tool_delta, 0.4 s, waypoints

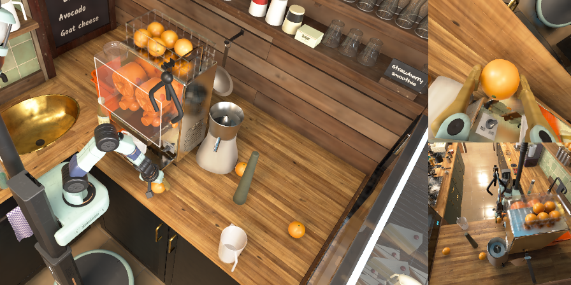R -60 1295 846, 26 94 23, -95 19 26, 64. Camera 2264, 10 76 65, 99 -13 0

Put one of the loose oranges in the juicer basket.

R470479399500500500496
